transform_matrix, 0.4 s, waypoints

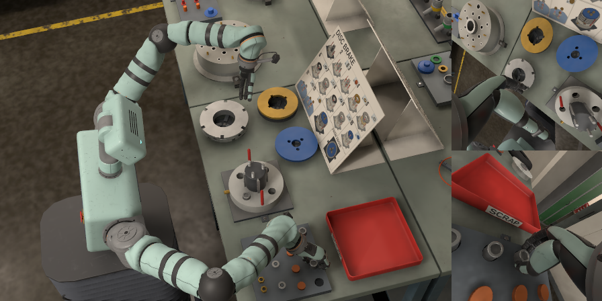R 596 -322 916, 0 0 -100, 87 -50 0, 26, tips 13 21 104, 18 59 105, 4 60 105. L 522 169 1148, -26 -68 -69, 4 -72 69, 81, tips 13 10 103, 18 -89 104, 3 -90 105. Base. Camera 281 -1041 2545, 8 59 -80, 97 -22 -7
right matrix: 0.497 0.868 0.002 0.596 0.868 -0.497 -0.005 -0.322 -0.003 0.004 -1.000 0.916; gripper: 0.026; thumb: 0.013 0.021 0.104; index: 0.018 0.059 0.105; middle: 0.004 0.060 0.105
left matrix: 0.965 0.036 -0.258 0.522 -0.154 -0.720 -0.676 0.169 -0.210 0.693 -0.690 1.148; gripper: 0.081; thumb: 0.013 0.010 0.103; index: 0.018 -0.089 0.104; middle: 0.003 -0.090 0.105
base: 0.000 0.000 0.000

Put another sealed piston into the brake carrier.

right matrix: 0.522 0.853 0.000 0.596 0.853 -0.522 -0.004 -0.323 -0.003 0.002 -1.000 0.916; gripper: 0.022; thumb: 0.013 0.023 0.105; index: 0.018 0.056 0.106; middle: 0.004 0.056 0.106
left matrix: 0.965 0.036 -0.258 0.522 -0.154 -0.720 -0.676 0.168 -0.210 0.693 -0.690 1.148
